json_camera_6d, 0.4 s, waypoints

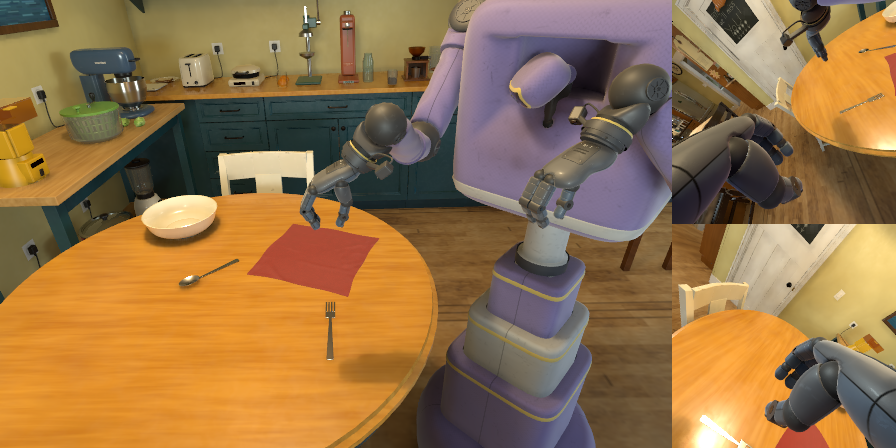R -15 -7 784, -1 87 50, -100 -1 0, 28, tips 17 18 106, 26 62 107, 7 62 107. L 329 -16 652, 4 87 49, 91 -23 33, 27, tips 17 -19 105, 26 -61 106, 7 -61 106. Camera 699, -4 -87 -49
{"right": {"position": [-0.015, -0.007, 0.784], "rotation": [-0.001, 0.496, -0.868, -1.000, -0.006, -0.002], "gripper": 0.028, "thumb": [0.017, 0.018, 0.106], "index": [0.026, 0.062, 0.107], "middle": [0.007, 0.062, 0.107]}, "left": {"position": [0.329, -0.016, 0.652], "rotation": [-0.402, -0.438, 0.804, 0.915, -0.228, 0.333], "gripper": 0.027, "thumb": [0.017, -0.019, 0.105], "index": [0.026, -0.061, 0.106], "middle": [0.007, -0.061, 0.106]}}

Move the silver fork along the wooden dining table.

{"right": {"position": [-0.011, 0.082, 0.834], "rotation": [-0.002, 0.496, -0.868, -1.000, -0.006, -0.002], "gripper": 0.028, "thumb": [0.017, 0.018, 0.106], "index": [0.026, 0.062, 0.107], "middle": [0.007, 0.062, 0.107]}, "left": {"position": [0.333, 0.072, 0.703], "rotation": [-0.402, -0.439, 0.804, 0.915, -0.229, 0.333], "gripper": 0.027, "thumb": [0.017, -0.019, 0.105], "index": [0.026, -0.062, 0.106], "middle": [0.007, -0.062, 0.106]}}
